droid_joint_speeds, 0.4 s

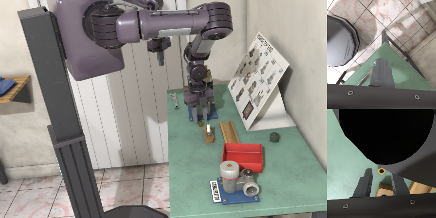R joints 88 21 -125 98 -55 -7 80, 406 -86 39, 0 0 -100, 100 -6 0, 32. L joints 105 64 -124 109 -69 0 -122, 427 321 150, 0 0 -100, 97 25 0, 0. Torso joints 811. Base. Camera -166 -1191 755, 31 83 -47, 91 -41 -11

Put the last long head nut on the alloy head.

[-0.06, -0.03, -0.03, -0.07, 0.05, -0.02, -0.02, 0.71, 0.05, -0.01, -0.06, 0.00, 0.03, 0.01, 0.01, 1.00, 0.001, 0.000, 0.000, 0.000]
